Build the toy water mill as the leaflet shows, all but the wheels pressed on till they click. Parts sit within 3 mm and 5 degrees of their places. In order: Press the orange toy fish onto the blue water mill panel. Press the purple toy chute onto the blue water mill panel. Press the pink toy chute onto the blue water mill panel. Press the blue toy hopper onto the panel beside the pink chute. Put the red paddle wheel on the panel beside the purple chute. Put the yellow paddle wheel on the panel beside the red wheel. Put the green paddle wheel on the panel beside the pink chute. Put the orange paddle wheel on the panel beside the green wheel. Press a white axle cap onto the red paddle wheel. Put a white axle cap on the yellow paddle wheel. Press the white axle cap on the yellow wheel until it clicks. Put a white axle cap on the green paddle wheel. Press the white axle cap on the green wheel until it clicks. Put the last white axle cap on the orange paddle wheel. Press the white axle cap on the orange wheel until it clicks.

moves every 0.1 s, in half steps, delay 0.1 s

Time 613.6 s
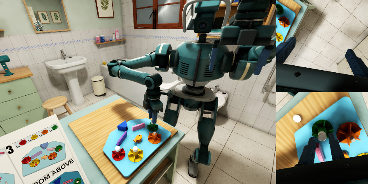C528 R513612378500600500537500407029e463558434 L573537348499600499590500457110e646496363

R500518500
R500518500
R500516500
hold
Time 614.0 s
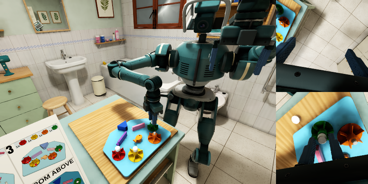C528 R513615378500600500537500407029e464560434 L573537348499600499590500457110e646496362

hold
hold
R500500500500500500471
hold
hold
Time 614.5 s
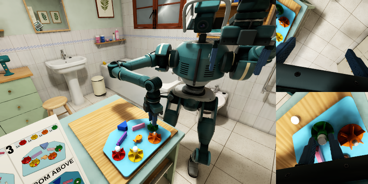C528 R513616378500600500537500407024e464560434 L573537348499600499590500457110e646496362

hold
R500498500
R500494500
R500492500
hold
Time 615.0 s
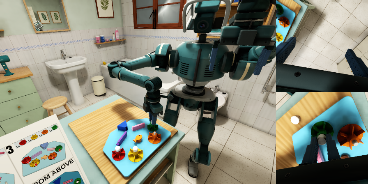C528 R513615378500600500537500407019e464560434 L573537348499600499590500457110e646496362

hold
hold
R500502502
R500508502500500500516
R500508500
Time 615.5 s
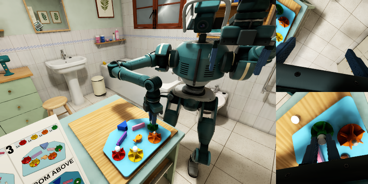C528 R513615378500600500537500407019e464560434 L573537348499600499590500457110e646496362

R500504500
hold
R500498500
R500482500
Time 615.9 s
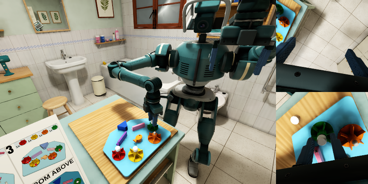C528 R513616378500600500537500407035e464560434 L573537348499600499590500457110e646496362

R502464504500498500500
R508454523500492500500
R514458546500486500500
R519488568500478500500e486486535
